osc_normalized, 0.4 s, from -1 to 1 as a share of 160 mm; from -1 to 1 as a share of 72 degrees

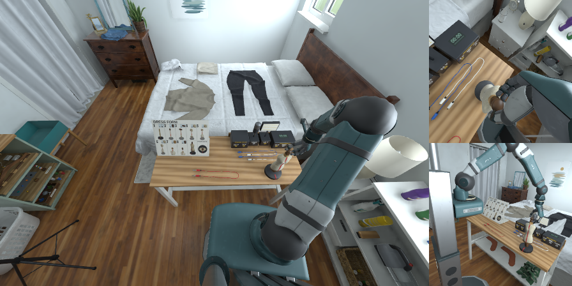R 519 -208 301, -2 60 -80, 2 -80 -60, 36, tips 15 21 124, 22 72 125, 4 72 125. Base. Head 7 55. Camera 12 181 1019, 58 7 -81, 12 -99 0

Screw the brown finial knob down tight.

[0.008, 0.020, -0.001, -0.002, -0.001, 0.686, 0.25, 0.000, 0.000, 0.000, 0.000, 0.000, 0.000, 0.000, 0.000, 0.000, 0.000, 0.000, 0.000, 0.000, 0.000]
